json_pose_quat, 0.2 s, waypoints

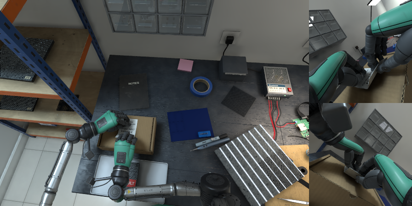R 512 -1 96, 68 -23 -70, 66 -22 72, 0, tips 15 42 124, 21 54 125, 4 53 126, -12 48 121, -27 50 109. L 575 -17 83, 9 -63 -77, -27 73 -63, 0, tips 14 -45 122, 22 -51 126, 4 -50 126, -13 -48 122, -28 -49 109. Base. Camera 254 -105 862, 45 -6 -89, -24 -97 -5
{"right": {"position": [0.512, -0.001, 0.096], "rotation": [0.317, 0.748, 0.538, 0.226], "gripper": 0.000, "thumb": [0.015, 0.042, 0.124], "index": [0.021, 0.054, 0.125], "middle": [0.004, 0.053, 0.126], "ring": [-0.012, 0.048, 0.121], "little": [-0.027, 0.050, 0.109]}, "left": {"position": [0.575, -0.017, 0.083], "rotation": [0.004, 0.142, -0.931, 0.337], "gripper": 0.000, "thumb": [0.014, -0.045, 0.122], "index": [0.022, -0.051, 0.126], "middle": [0.004, -0.050, 0.126], "ring": [-0.013, -0.048, 0.122], "little": [-0.028, -0.049, 0.109]}, "base": [0.000, 0.000, 0.000]}

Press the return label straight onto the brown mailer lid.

{"right": {"position": [0.513, -0.001, 0.096], "rotation": [0.316, 0.748, 0.538, 0.225], "thumb": [0.015, 0.051, 0.122], "index": [0.020, 0.047, 0.123], "middle": [0.005, 0.048, 0.123]}, "left": {"position": [0.575, -0.016, 0.075], "rotation": [0.008, 0.144, -0.932, 0.332], "gripper": 0.001, "thumb": [0.015, -0.047, 0.122], "index": [0.021, -0.045, 0.124], "middle": [0.004, -0.046, 0.124], "ring": [-0.013, -0.047, 0.122]}}
